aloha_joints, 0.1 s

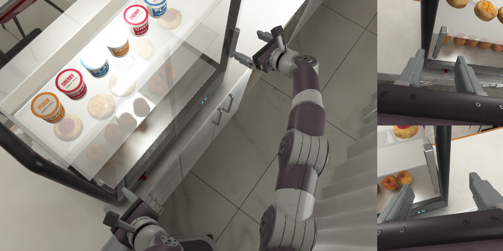R joints 22 73 -5 48 72 46 75, 757 -306 1290, 74 44 -50, 56 -82 10, 94. L joints -56 -9 33 130 115 -57 152, 317 115 1339, 59 49 -64, 67 -74 5, 52. Torso joints 998. Camera 213 -49 2139, 33 -4 -94, -12 -99 0
[-0.979, -0.166, 0.569, 2.277, 2.003, -1.001, 2.652, 0.55, 0.385, 1.275, -0.080, 0.833, 1.261, 0.806, 1.304, 1.00, 0.998]

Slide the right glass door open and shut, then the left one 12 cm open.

[-0.977, -0.165, 0.568, 2.276, 2.002, -1.000, 2.650, 0.55, 0.434, 1.090, -0.007, 1.042, 1.328, 0.825, 1.167, 1.00, 0.997]
